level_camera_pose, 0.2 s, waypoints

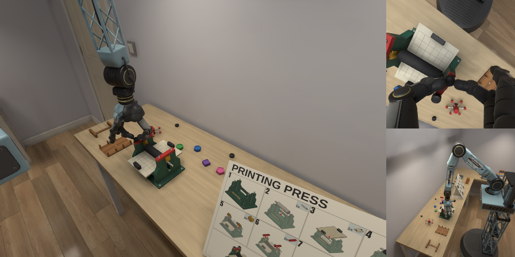R -266 496 667, 0 100 -1, -97 0 22, 16, tips 0 -22 158, 30 98 175, 0 17 160, -30 105 171. Base. Camera 640, -2 56 83, 100 3 0
R433624417500600499403500522016t500500500i500500500m500500500r500500500 B500500500

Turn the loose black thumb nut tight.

R434624417499600500427500569001t500508496i500497500m500489495r500494503
